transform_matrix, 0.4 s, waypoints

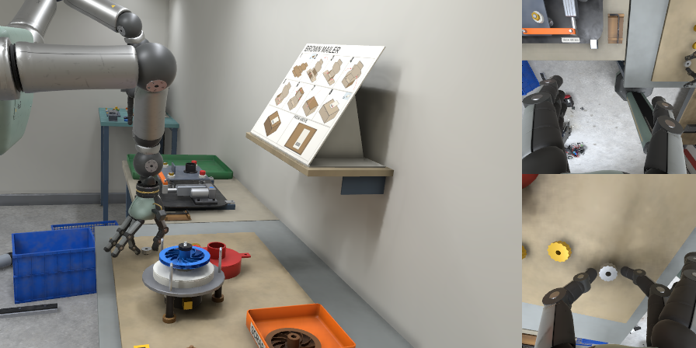R 423 44 33, 0 0 -100, -89 -46 0, 35, tips 0 -27 145, 23 102 130, 0 25 146, -23 100 132. L 399 392 312, 0 0 -100, 0 -100 0, 126, tips 0 76 145, 23 -74 147, 0 -74 147, -23 -74 147. Base. Camera 372 -1280 572, 25 94 -23, 97 -24 8
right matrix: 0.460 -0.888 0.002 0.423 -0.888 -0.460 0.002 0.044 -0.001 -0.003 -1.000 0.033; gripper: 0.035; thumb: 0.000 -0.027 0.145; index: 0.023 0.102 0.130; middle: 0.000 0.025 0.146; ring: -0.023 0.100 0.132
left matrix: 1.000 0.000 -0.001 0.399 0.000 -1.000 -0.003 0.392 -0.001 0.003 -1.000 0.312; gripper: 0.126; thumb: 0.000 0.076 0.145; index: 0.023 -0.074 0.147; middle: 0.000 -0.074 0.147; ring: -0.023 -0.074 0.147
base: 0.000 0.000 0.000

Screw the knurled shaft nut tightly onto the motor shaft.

right matrix: 0.460 -0.888 0.003 0.423 -0.888 -0.460 0.002 0.044 -0.001 -0.004 -1.000 0.032; gripper: 0.007; thumb: 0.000 -0.012 0.141; index: 0.023 0.097 0.134; middle: 0.000 0.006 0.141; ring: -0.023 0.098 0.132
left matrix: 1.000 0.000 0.000 0.399 0.000 -1.000 -0.002 0.393 0.000 0.002 -1.000 0.312
